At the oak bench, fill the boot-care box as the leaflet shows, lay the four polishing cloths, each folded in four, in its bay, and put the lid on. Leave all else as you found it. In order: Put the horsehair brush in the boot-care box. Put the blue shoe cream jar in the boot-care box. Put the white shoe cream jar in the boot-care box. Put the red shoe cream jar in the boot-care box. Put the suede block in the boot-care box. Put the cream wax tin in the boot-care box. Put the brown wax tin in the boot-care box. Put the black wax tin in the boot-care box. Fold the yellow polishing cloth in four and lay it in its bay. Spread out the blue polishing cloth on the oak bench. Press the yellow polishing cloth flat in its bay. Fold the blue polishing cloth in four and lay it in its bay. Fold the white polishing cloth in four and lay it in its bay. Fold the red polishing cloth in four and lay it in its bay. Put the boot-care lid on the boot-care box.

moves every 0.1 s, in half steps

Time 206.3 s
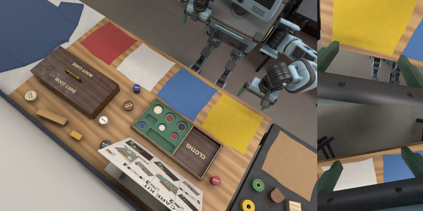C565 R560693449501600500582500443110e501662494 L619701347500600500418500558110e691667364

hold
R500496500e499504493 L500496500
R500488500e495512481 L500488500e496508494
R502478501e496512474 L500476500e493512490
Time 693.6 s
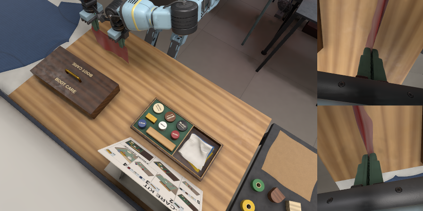C565 R431706451500600501439501420002e386645516 L467706425501600501560499580002e532629393

R531496439 L532496442
R531496439500498500500 L534498443500498500500
R531498439500496500500 L535498441
R529498438 L533498440498496499500e543498486
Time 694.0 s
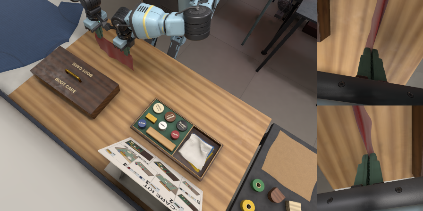C565 R437705439500600501441501419002e391645502 L473705414500600501560499580002e544629388

R528498440 L531498444e542492490
R523498453 L526496455
R517498466497498501500 L519498467
R509500484 L509500484
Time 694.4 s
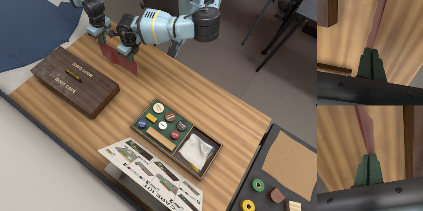C565 R442704428500600500442500419002e397645492 L479705403500600500558500581002e551629386

R502500495
hold
hold
hold
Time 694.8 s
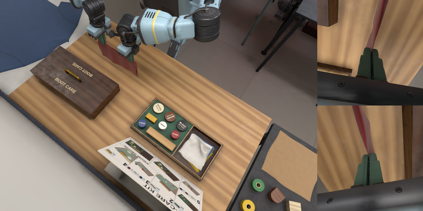C565 R442704428500600500442500419002e397645491 L479705403501600500558500581002e552629386

hold
hold
hold
hold
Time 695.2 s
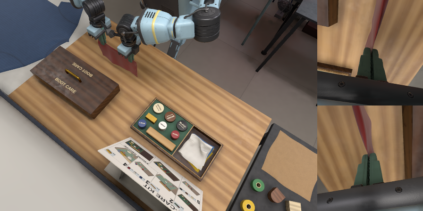C565 R442704428500600500442500419002e397645491 L479705403501600500558500581002e551629386

hold
hold
hold
hold
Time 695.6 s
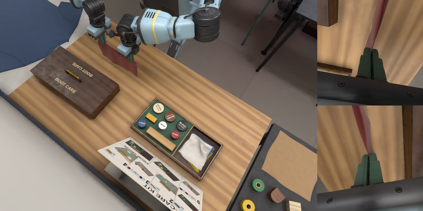C565 R442704428500600500442500419002e397645491 L479705403501600500558500581002e551629386

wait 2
B500501500
B500503500
R500500500 B500506500
B500508500
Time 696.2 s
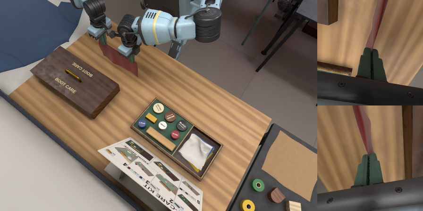C565 R443704427500600500442500419002e398645490 L480705402501600500558500581002e552629386

B500511500
B500513500
B500516500
B500518500
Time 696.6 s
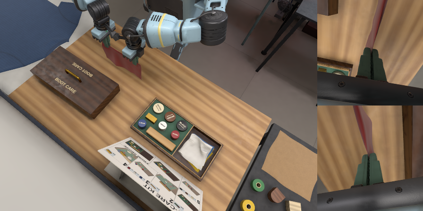C565 R448704424500600500442500419002e403645487 L485705399501600500558500581002e557629382

B499520500
B499522500
B500524500
B500526500
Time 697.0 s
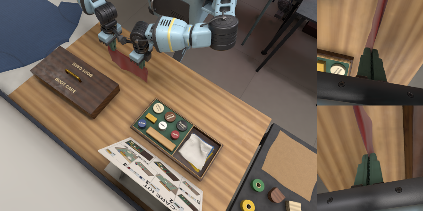C565 R457704418500600500442500419002e411645482 L494705393501600500558500581002e565629377

B500528500
B500530500
B500531500
B499533500
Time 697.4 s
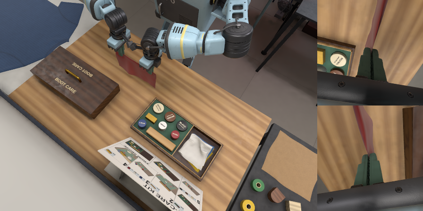C565 R468704410500600500442500419002e422645474 L505705385501600500558500581002e576629370

B499534500
B500535500
B500536501
B499538501
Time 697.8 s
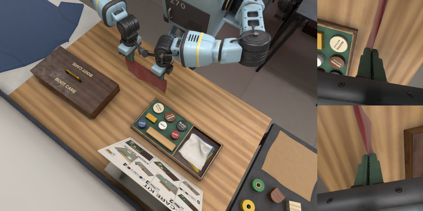C565 R481704401500600500442500418002e435645466 L518705376501600500558500581002e589629361

B499538500
B500539500
L500500500 B500539500
B500539500
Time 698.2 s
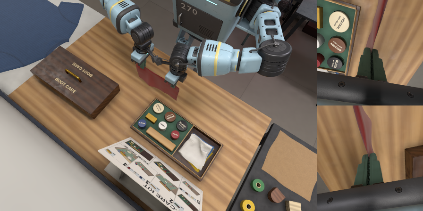C565 R495704391500600500442500418002e449645456 L533705367501600500558500581002e603629351

B499539500
B499540500
B500540500
B500539500
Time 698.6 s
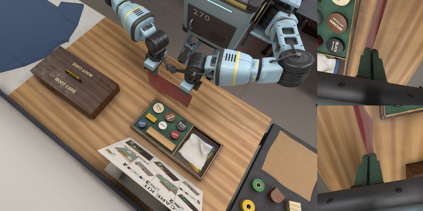C565 R510704382500600500442500418002e463645446 L547705357500600500558500581002e618629342

B500538500
B499538500
B499537500
B499536500
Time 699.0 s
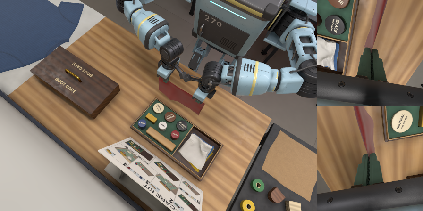C565 R524704373500600500442500418002e477645437 L561705348501600500558500581002e632629332

B500535500
B500533500
B500532500
B500530500
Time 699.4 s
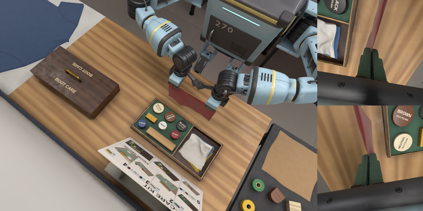C565 R536704364500600500442500418002e490645428 L573705339501600500558500581002e644629324

B500529500
B499527500
B499525500
B500523500
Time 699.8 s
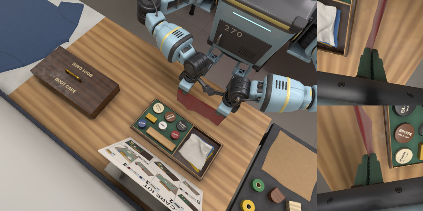C565 R546704358500600500442500418002e500645422 L583705333501600500558500581002e654629317

B500521500
B500519500
B500517501
B500514501
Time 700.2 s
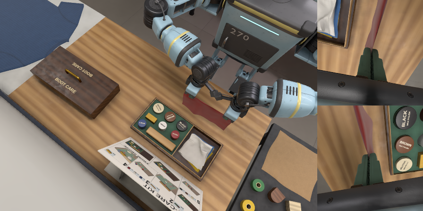C565 R552704353500600500442500418002e507645417 L589705328501600500558500581002e661629312

B500512500
B500509499
B500507500
B500504500
